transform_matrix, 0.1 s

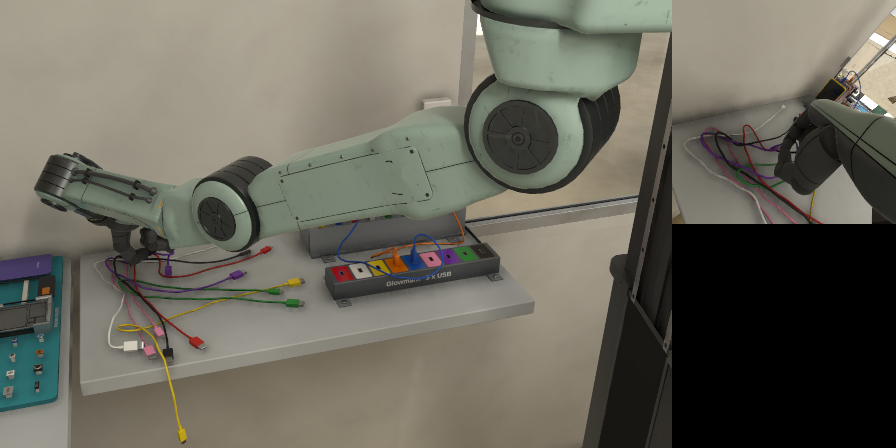R 593 -522 914, 1 -16 -99, -73 -68 10, 0, tips 23 49 128, 25 61 130, 8 54 75, -13 52 67. Camera 285 672 1612, -2 -88 -47, -100 2 -1
matrix: 0.685 -0.729 0.007 0.593 -0.719 -0.677 -0.159 -0.522 0.121 0.104 -0.987 0.914; gripper: 0.000; thumb: 0.023 0.049 0.128; index: 0.025 0.061 0.130; middle: 0.008 0.054 0.075; ring: -0.013 0.052 0.067

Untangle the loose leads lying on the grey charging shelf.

matrix: 0.693 -0.720 0.021 0.593 -0.710 -0.688 -0.151 -0.516 0.123 0.090 -0.988 0.907; thumb: 0.027 0.077 0.107; index: 0.032 0.035 0.107; middle: 0.008 0.054 0.076
